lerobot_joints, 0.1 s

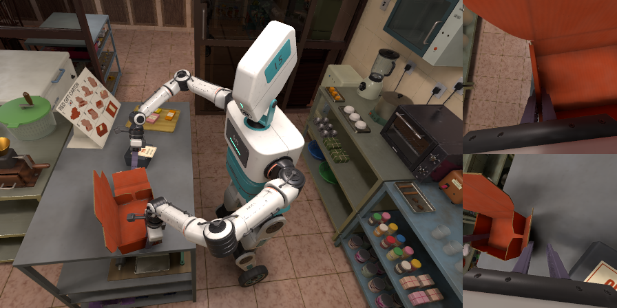R joints 91 61 -108 91 113 -45 23, 545 -255 79, 27 48 -84, -2 -87 -50, 34. L joints 92 23 -115 88 78 -59 69, 549 108 20, 26 -1 -97, -2 -100 0, 9. Torso joints 387. Base. Camera 502 643 1073, -33 -62 -71, -92 38 9
{"right_j1.pos": 90.7, "right_j2.pos": 60.8, "right_j3.pos": -108.4, "right_j4.pos": 90.7, "right_j5.pos": 113.2, "right_j6.pos": -45.3, "right_j7.pos": 22.5, "right_grip.pos": 27, "left_j1.pos": 91.9, "left_j2.pos": 23.1, "left_j3.pos": -115.2, "left_j4.pos": 87.7, "left_j5.pos": 77.6, "left_j6.pos": -59.4, "left_j7.pos": 69.4, "left_grip.pos": 7, "t1.pos": 386.6, "forward.pos": 0.0, "left.pos": 0.0, "turn_left.pos": 0.0}

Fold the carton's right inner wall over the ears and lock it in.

{"right_j1.pos": 90.8, "right_j2.pos": 58.7, "right_j3.pos": -107.9, "right_j4.pos": 92.7, "right_j5.pos": 111.8, "right_j6.pos": -43.7, "right_j7.pos": 27.2, "right_grip.pos": 27, "left_j1.pos": 91.9, "left_j2.pos": 23.0, "left_j3.pos": -115.2, "left_j4.pos": 87.6, "left_j5.pos": 77.6, "left_j6.pos": -59.4, "left_j7.pos": 69.3, "left_grip.pos": 7, "t1.pos": 386.6, "forward.pos": 0.0, "left.pos": 0.0, "turn_left.pos": 0.0}
